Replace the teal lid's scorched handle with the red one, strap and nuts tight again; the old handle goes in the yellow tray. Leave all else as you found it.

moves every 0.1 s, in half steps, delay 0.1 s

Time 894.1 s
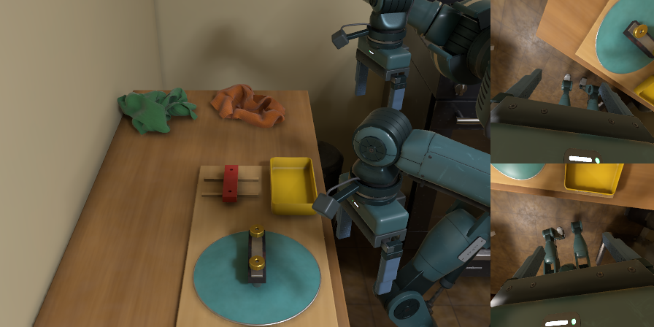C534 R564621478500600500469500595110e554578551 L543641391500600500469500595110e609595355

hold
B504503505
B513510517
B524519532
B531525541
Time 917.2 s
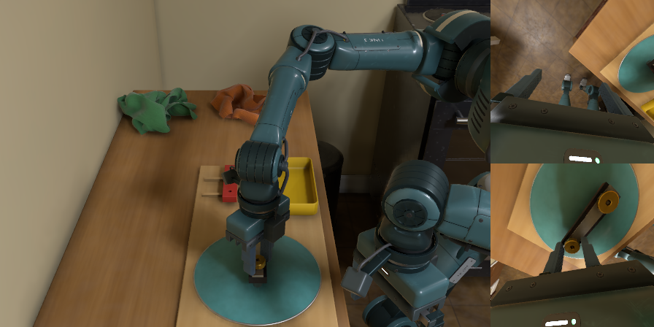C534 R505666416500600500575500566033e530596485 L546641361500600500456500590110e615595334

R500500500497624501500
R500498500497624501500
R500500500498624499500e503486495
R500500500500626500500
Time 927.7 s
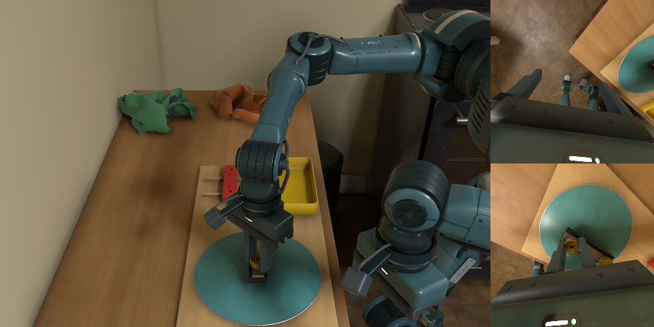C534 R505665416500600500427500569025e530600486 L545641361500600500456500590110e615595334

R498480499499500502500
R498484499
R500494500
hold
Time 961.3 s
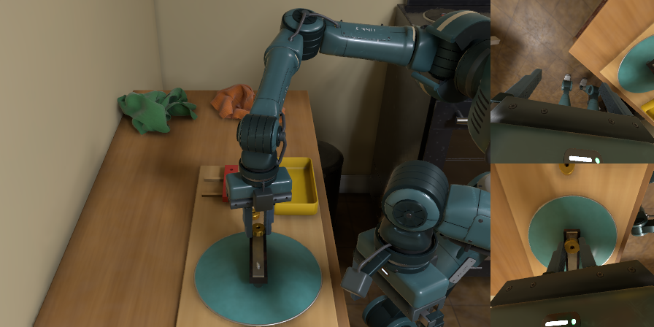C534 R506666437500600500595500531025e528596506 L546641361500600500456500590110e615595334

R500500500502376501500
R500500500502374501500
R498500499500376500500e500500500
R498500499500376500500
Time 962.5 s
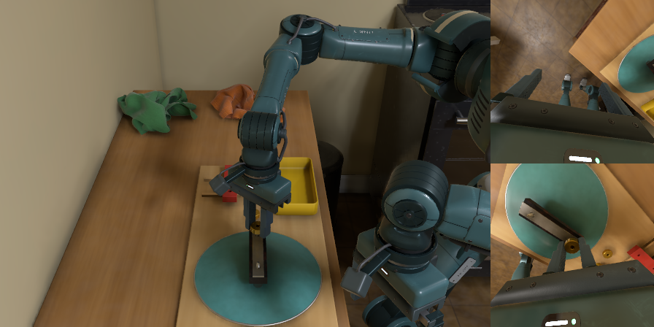C534 R506664437499600500425500566025e528598507 L545641361500600500456500590110e615595334

hold
hold
hold
R507484507500514500500
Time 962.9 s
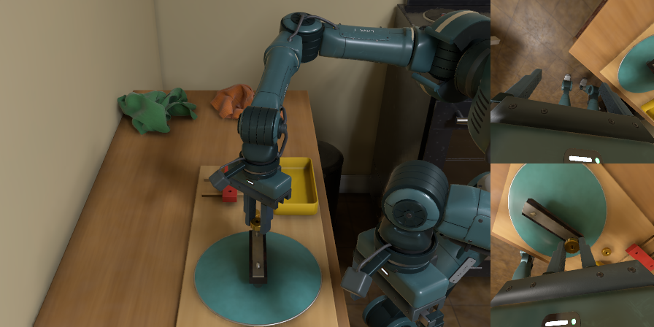C534 R506662437499600500425500566025e528598507 L545641361500600500456500590110e615595334

R520472517500532500500
R545476538498554499500e508476547
R567496559499568497500
R579516570499580497500
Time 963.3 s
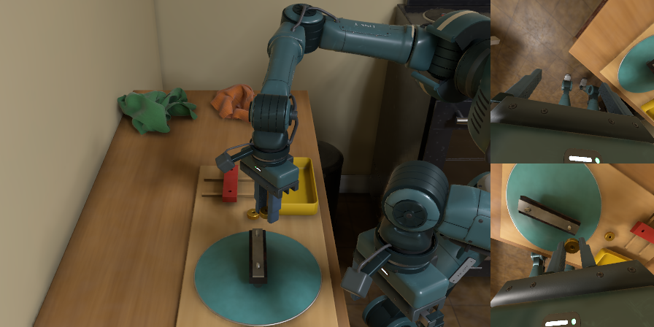C534 R512658442499600500446500584025e529595512 L545641361500600500456500590110e615595334

R580534569501584498500
R567558556501584498500
R552576545501582498500
R531582529499572497500
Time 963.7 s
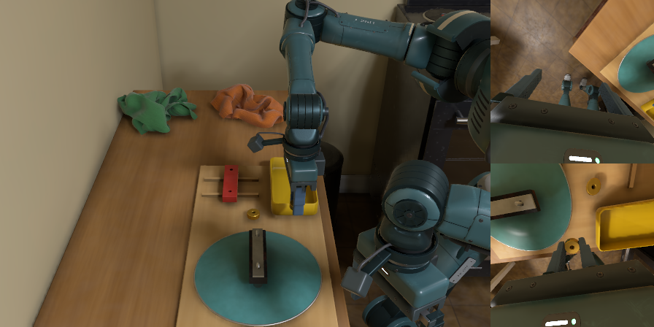C534 R527667455500600500502500600025e532596527 L546641361500600500456500590110e615595334

R517576515498558499500e500524504
R507556504500536500500e496518491
R502538501
R500520500
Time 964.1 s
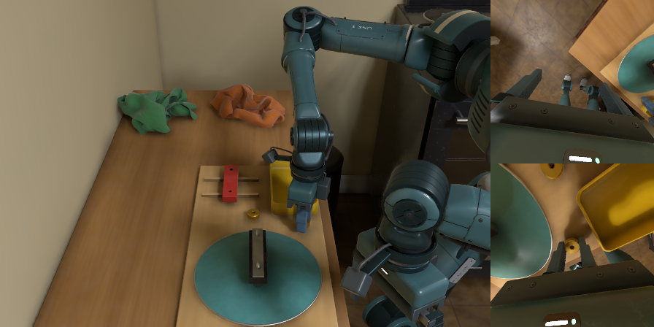C534 R530681458500600501536499593025e532602528 L546641361500600500456500590110e615595334

hold
hold
R500502500500500500500
R500500500
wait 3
R500500500500500500513
hold
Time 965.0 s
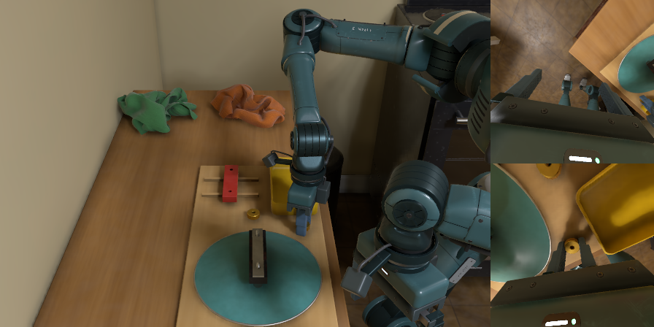C534 R530682458500600500536500593025e532603528 L545641361500600500456500590110e615595334

hold
hold
hold
hold
R498482499500504500500
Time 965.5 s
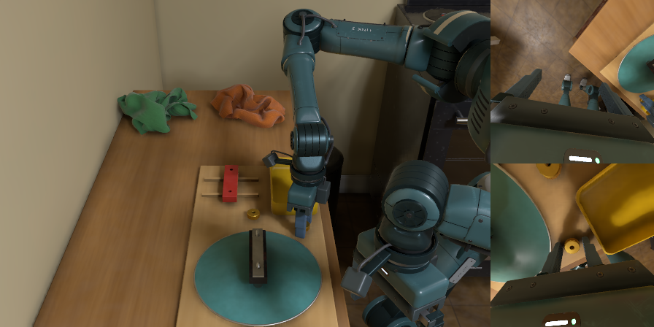C534 R530682458500600500537500593038e532603528 L545641361500600500456500590110e615595334

R498458499500510500500
R495432492500528500497
R490418486500548500500
R476412471500560500500
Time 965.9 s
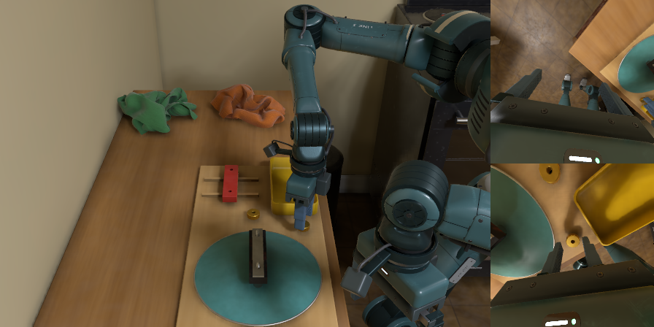C534 R529674457500600500545500589035e532600529 L545641361500600500456500590110e615595334

R463420453500564500497e492460460
R452438437500564500500
R444458427500564500500
R438474421500564500500
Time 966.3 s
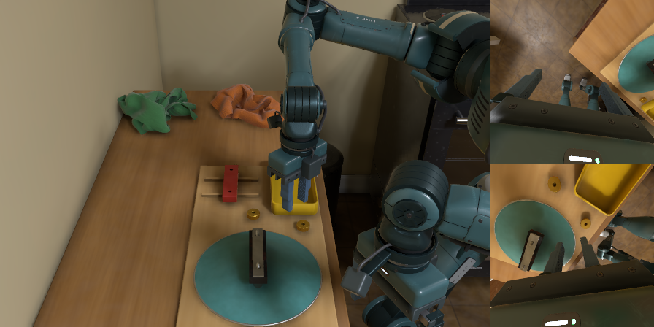C534 R523658449500600500579500561032e531593522 L546641361500600500456500590110e615595334

R437484420500564500500
R441500425499560502500
R447516434499556502497
R464530456499542502500
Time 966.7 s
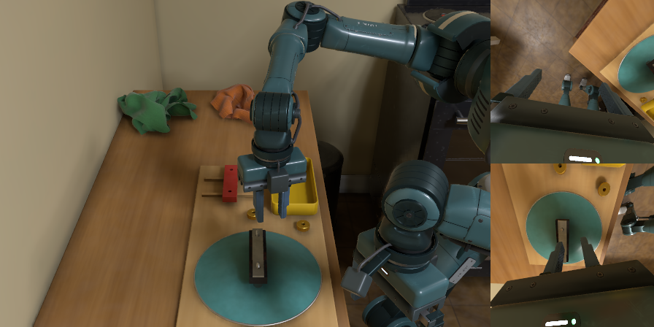C534 R510654433501600500598499520032e529592504 L545641361500600500456500590110e615595334

R482534479501528503500
R495524497
R498510499
hold
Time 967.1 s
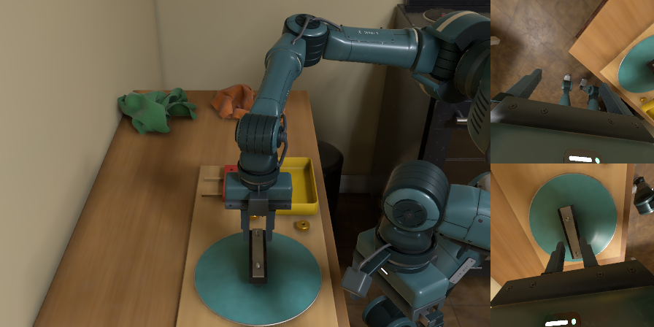C534 R505660427500600501600500498029e529595496 L545641361500600500456500590110e615595334

R500502500500500500500
hold
hold
R502516501498498499500
R503532499
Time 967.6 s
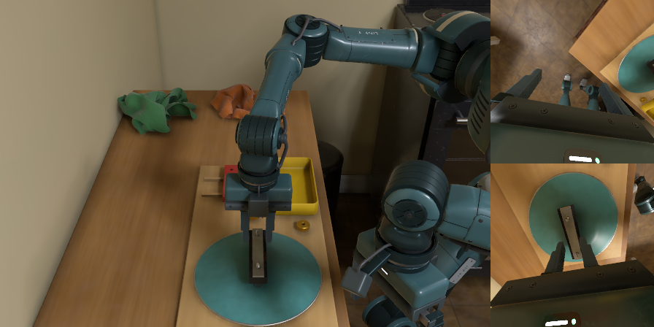C534 R505660426500600501600500498029e529595496 L545641361500600500456500590110e615595334

R502538501500498500500
R501532498
R500522500
R500512500
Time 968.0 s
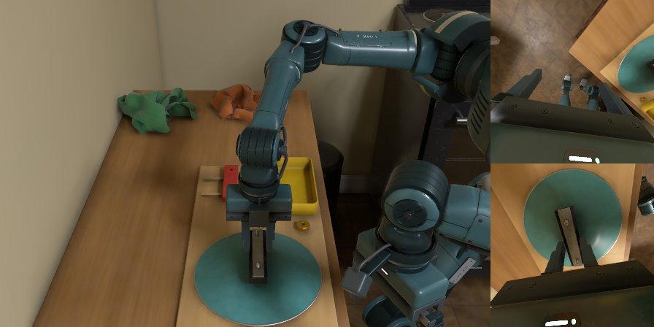C534 R506667426500600500600500499029e528598496 L545641361500600500456500590110e615595334

hold
hold
hold
R500500500500500500484
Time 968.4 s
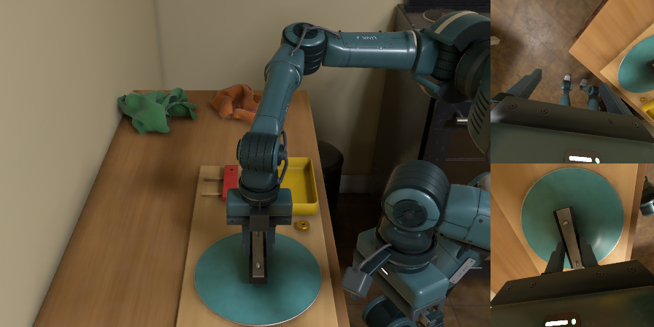C534 R506668426500600500600500499029e528599496 L545641361500600500456500590110e615595334

hold
hold
hold
hold
R500500500500500500493
R500500500500500500504
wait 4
R500490500e501486498
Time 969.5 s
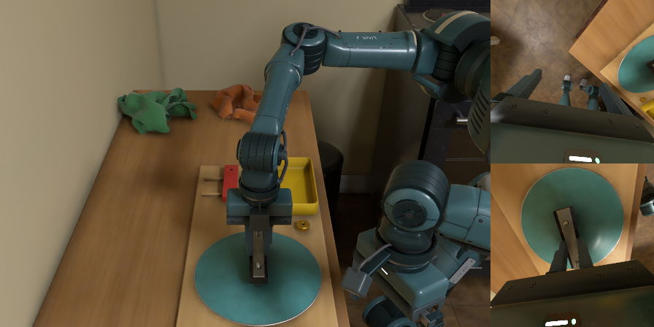C534 R506668426500600500600500499019e528599496 L545641361500600500456500590110e615595334

R500480500
R500474500
R500478500
R498486499
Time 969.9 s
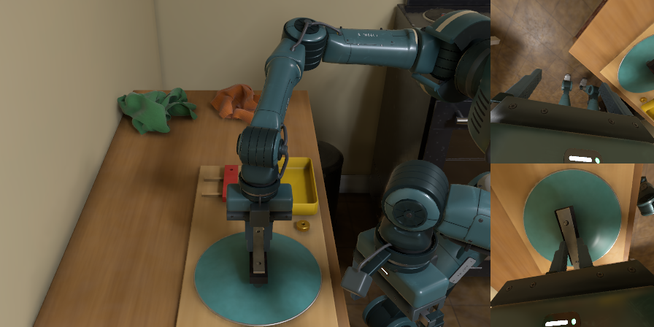C534 R506665427500600500600500499019e528596496 L546641361500600500456500590110e615595334

hold
hold
R500484512
R500470526
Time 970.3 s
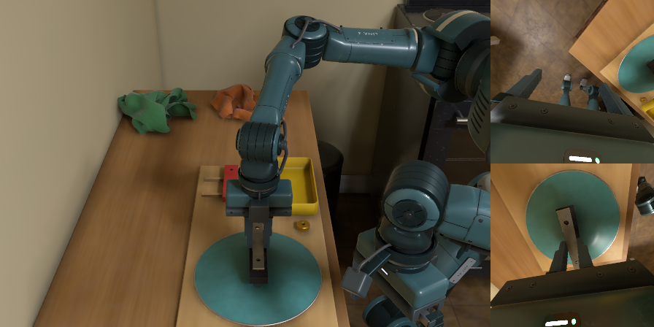C534 R505663427500600500600500499019e528596496 L545641361500600500456500590110e615595334

R500474557
R498490586
R496504604
R499508608
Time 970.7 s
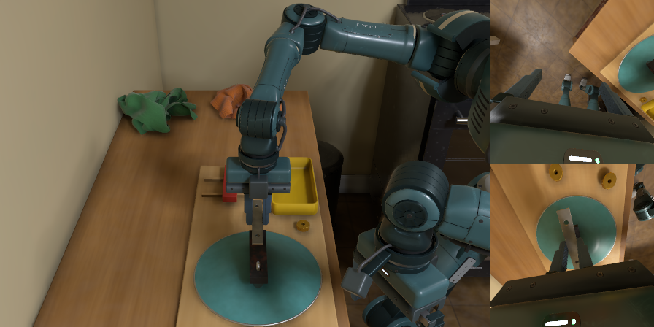C534 R505659440500600500600500499019e529593507 L545641361500600500456500590110e616595334

R499510608
R499510608
R498510609
R497510607
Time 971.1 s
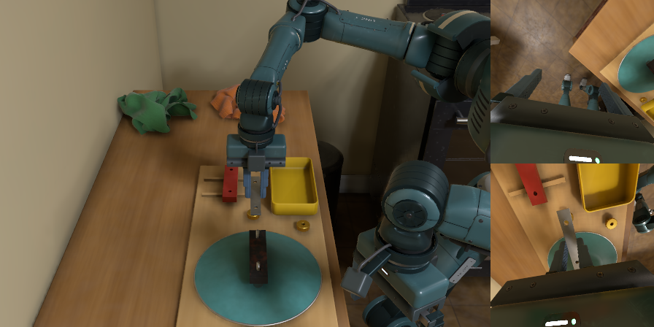C534 R505661462500600500600500499019e533595528 L545641361500600500456500590110e615595334

R497512607501502498500
R497516607e546510578
R498526598
R499536584
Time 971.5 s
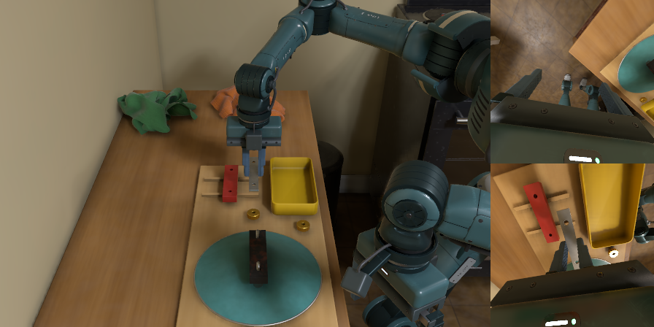C534 R504664484500600499600500498019e541597546 L545641361500600500456500590110e615595334

R501542555
R500536526
R499522506
R497508501
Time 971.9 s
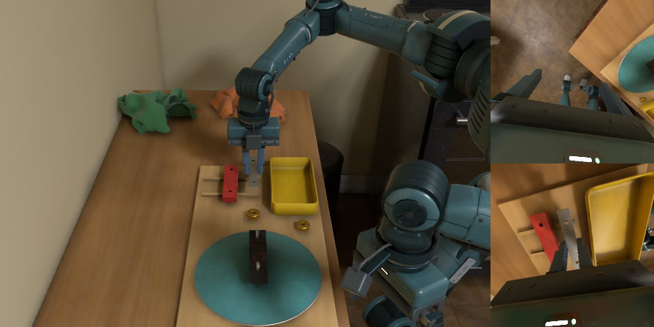C534 R505672494501600500600499498019e547601553 L545641361500600500456500590110e615595334

hold
hold
R497518501
R496534500
R497542501
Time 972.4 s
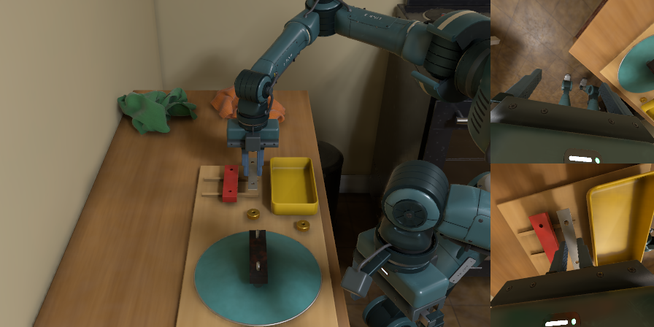C534 R504673494500600500600500498019e546601553 L546641361500600500456500590110e615595334

R500536500
R500524500
R500512500
hold
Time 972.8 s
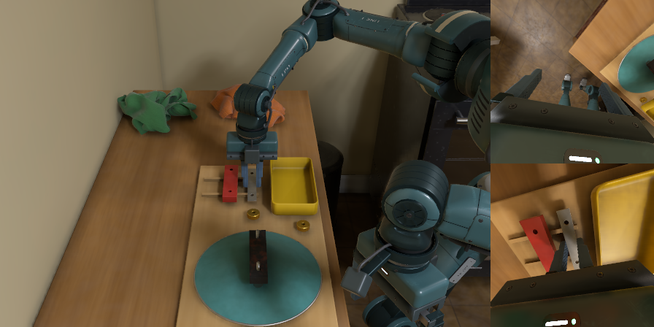C534 R504681494501600500600499498019e545603552 L545641361500600500456500590110e615595334

hold
R500504500500500500510
hold
hold
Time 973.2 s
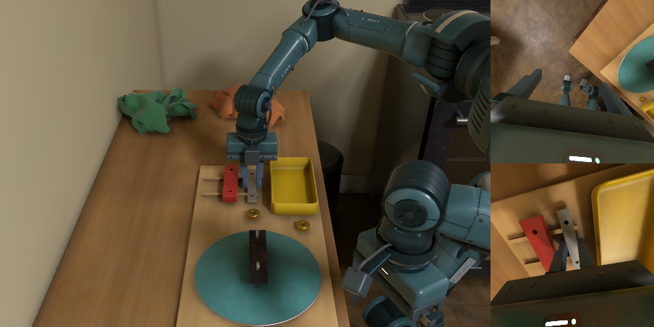C534 R504681494500600500600500498025e545603552 L546641361500600500456500590110e615595334

hold
R500498500
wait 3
R500480500
R500460493500500500503
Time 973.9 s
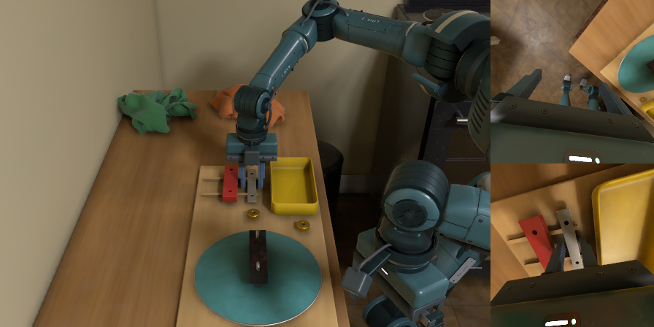C534 R504681494500600500600500498029e545603552 L545641361500600500456500590110e615595334

R500440474
R501434453500500500503e483472475
R501440430
R502454414
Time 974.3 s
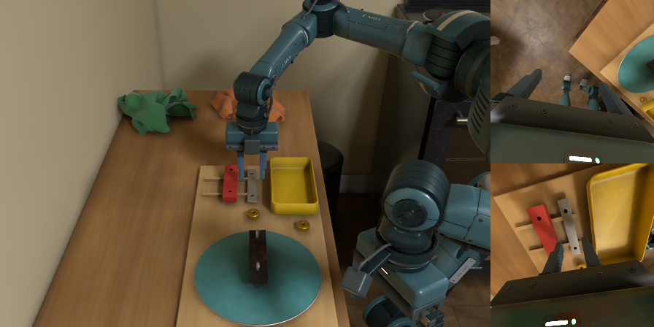C534 R504670489500600500600500498035e544600550 L545641361500600500456500590110e615595334

R502468402
R503476398500500500505
R503482398
R504484399500500500503
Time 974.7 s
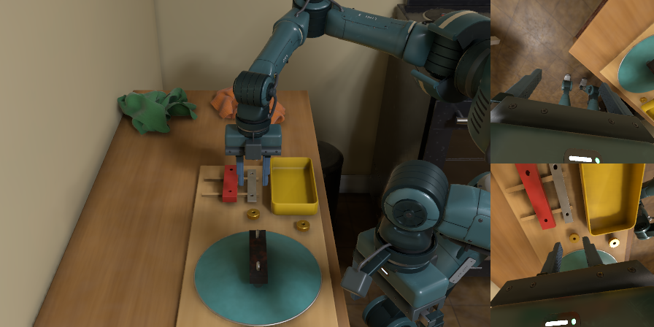C534 R504662470500600500600500498040e536596536 L545641361500600500456500590110e615595334

R503484398e473482410
R504484399
R501484400
R503488398
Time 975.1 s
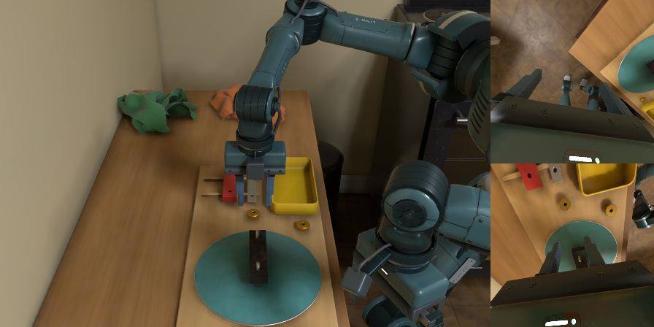C534 R505659449500600501600500498043e530593518 L545641361500600500456500590110e615595334

R503504405
R503516417
R501528446
R500530474
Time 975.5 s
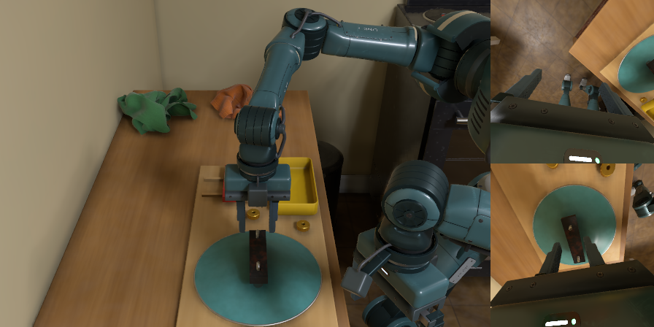C534 R505659430501600501600499498043e528594499 L546641361500600500456500590110e615595334

R499522494499500502500
hold
hold
hold
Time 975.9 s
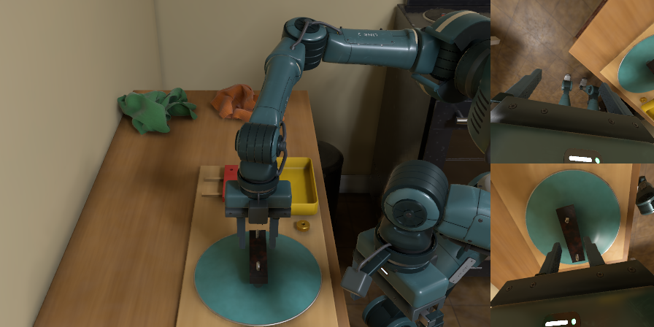C534 R505664426500600500600500498043e528596496 L545641361500600500456500590110e615595334

R502516501500498500500
R503532502
R503538502500498500500
R502532501
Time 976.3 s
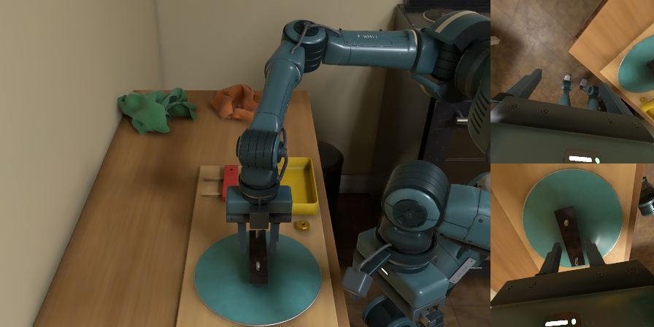C534 R506668427500600500600500499043e528598496 L545641361500600500456500590110e615595334

R500522500
R500512500
hold
hold
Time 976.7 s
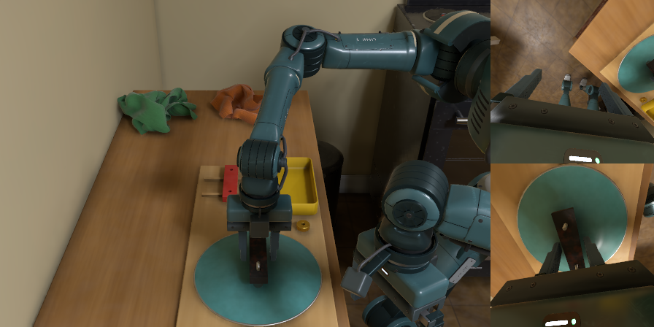C534 R506672427500600500600500499043e528600496 L545641361500600500456500590110e615595334

R500500500500500500482
hold
hold
hold
hold
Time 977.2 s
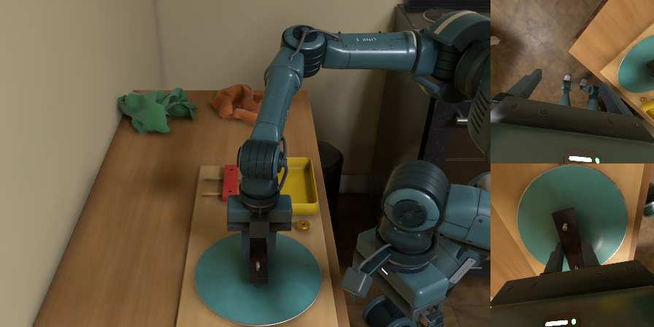C534 R506672427500600500600500499031e528600496 L545641361500600500456500590110e615595334

hold
R500486500500500500493
R500474500500500500504
R501464498
R500462500
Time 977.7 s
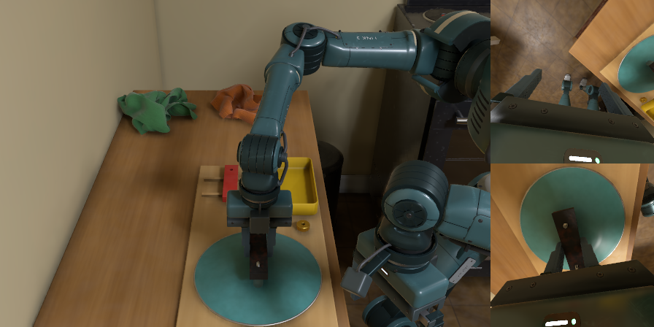C534 R506668427500600500600500500031e528599496 L545641361500600500456500590110e615595334

R500464500
R500472500
hold
R498494499
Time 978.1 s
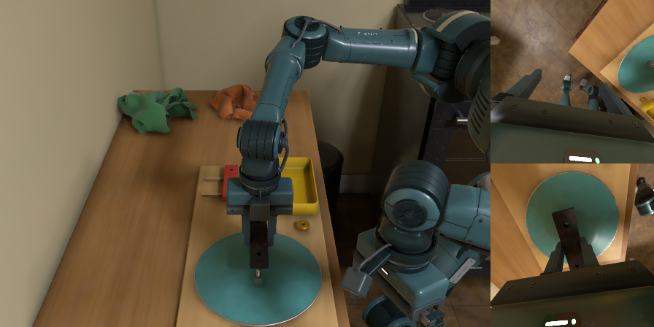C534 R506662427500600500600500500031e528596497 L545641361500600500456500590110e615595334

hold
hold
R504484509
R510470525
R519474557
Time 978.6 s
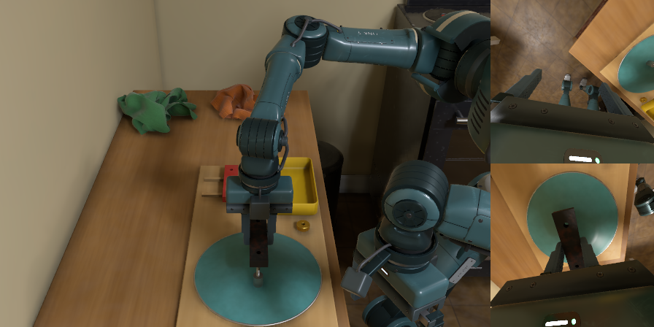C534 R506661427500600500600500500031e528595497 L545641361500600500456500590110e615595334

R526490582e505482586
R530502599
R532506603501502498500
R536510605
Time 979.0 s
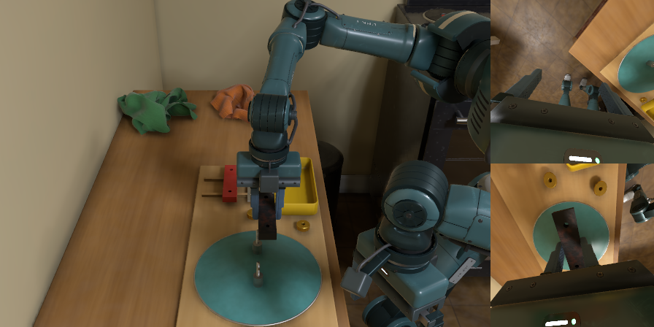C534 R511657442499600500600501500031e530592513 L545641361500600500456500590110e615595334

R534510604
R534510604
R534510604
R534510604
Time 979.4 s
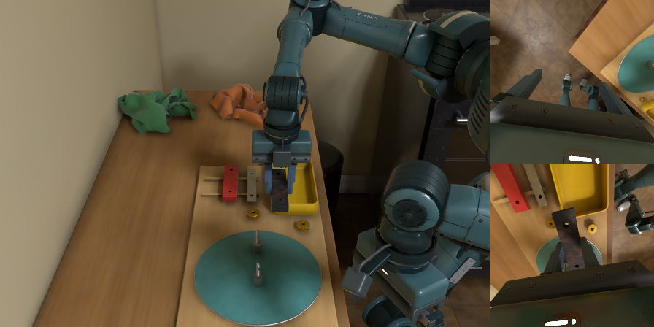C534 R518660463500600500600500499031e536594535 L545641361500600500456500590110e615595334

R534514601
R531524595
R526536580
R518542551
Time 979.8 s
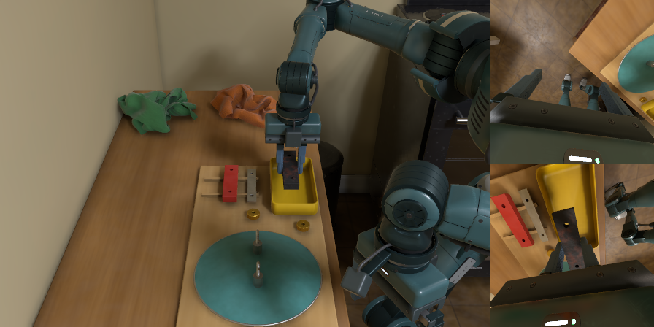C534 R525663484499600500600501499031e548599555 L545641361500600500456500590110e615595334

R508538524
R502522508
hold
R500500500
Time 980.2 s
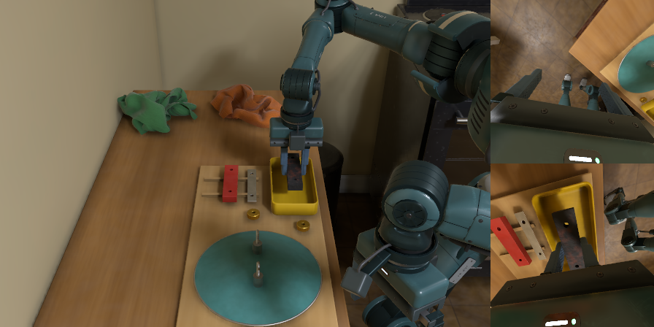C534 R527670491500600500600500499031e553602560 L545641361500600500456500590110e615595334

hold
R501502498
R501514498
R500528500e494498491
R500538500
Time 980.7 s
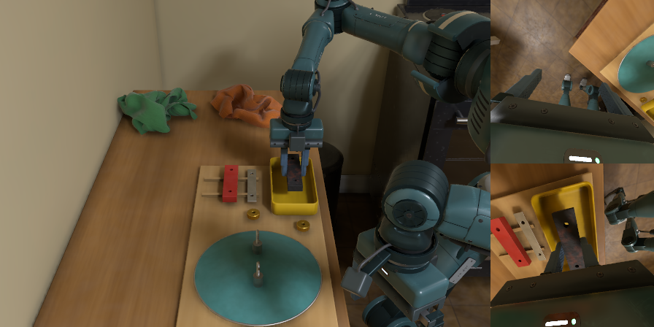C534 R527671491500600500600500499031e553602560 L546641361500600500456500590110e615595334

R500538500
R500534500
R500528500
R500518500
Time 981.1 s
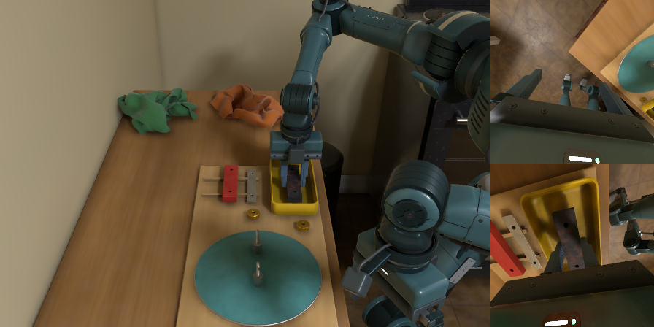C534 R527679491500600500600500499031e551603558 L545641361500600500456500590110e615595334

R500510500
R500504500
hold
hold
R500500500
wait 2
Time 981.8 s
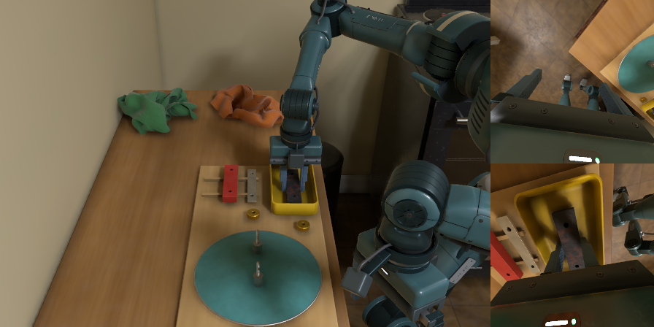C534 R527681491500600500600500499031e551604558 L545641361500600500456500590110e615595334

hold
R500500500500500500511
hold
hold
hold
